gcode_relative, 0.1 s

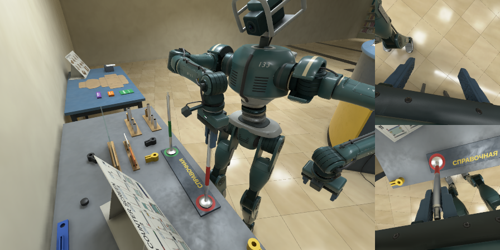R 470 78 333, -2 0 -100, -31 -95 0, 16. L 230 400 167, -44 7 -90, 17 99 0, 82. Base. Camera 895 388 721, -61 -60 -52, -70 71 0

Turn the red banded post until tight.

T1 G91 G1 X0.4 Y0.0 Z0.0 A-0.2 B0.1 C-11.8 S11.0
